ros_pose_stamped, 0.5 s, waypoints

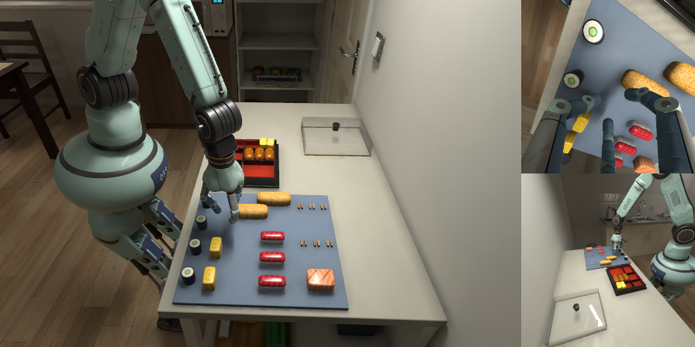R 320 -258 72, 0 1 -100, 100 -1 0, 45, tips 0 -20 146, 31 18 147, -30 18 147. Base. Camera 424 -834 641, -2 79 -62, 100 3 0
pose: {position: {x: 0.3203, y: -0.2577, z: 0.0722}, orientation: {x: -0.709, y: -0.705, z: -0.003, w: 0.004}}
gripper: {position: 0.0449}
thumb: {thumb_x: 0.0000, thumb_y: -0.0204, thumb_z: 0.1463}
index: {index_x: 0.0310, index_y: 0.0177, index_z: 0.1467}
middle: {middle_x: -0.0304, middle_y: 0.0177, middle_z: 0.1467}
base: {forward: 0.0000, left: 0.0000, turn_left: 0.000}

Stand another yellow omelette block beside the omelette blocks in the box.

pose: {position: {x: 0.3008, y: -0.3443, z: 0.0677}, orientation: {x: -0.709, y: -0.705, z: 0.001, w: 0.002}}
gripper: {position: 0.0448}
thumb: {thumb_x: 0.0000, thumb_y: -0.0205, thumb_z: 0.1463}
index: {index_x: 0.0311, index_y: 0.0179, index_z: 0.1466}
middle: {middle_x: -0.0307, middle_y: 0.0177, middle_z: 0.1467}
base: {forward: -0.0002, left: 0.0001, turn_left: 0.000}
